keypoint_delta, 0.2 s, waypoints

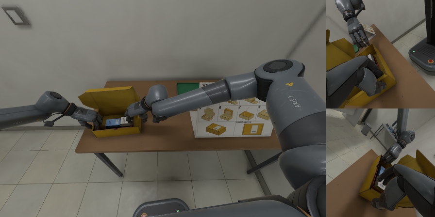R -131 522 380, -4 98 17, -100 -5 2, 50, tips 17 13 123, 27 80 125, 6 80 124, -16 80 121. L -364 567 363, 0 100 -1, -99 0 -12, 3, tips 17 -35 123, 24 -54 124, 6 -55 124, -13 -56 120. Base. Head -7 49. Camera 1377, 0 75 66, 100 0 0

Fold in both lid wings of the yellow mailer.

R500523508491500497509502493t500505500i500495500m500495500r500495500 L500500500505501501496501500t500494498i499503499m500502498 B500500500
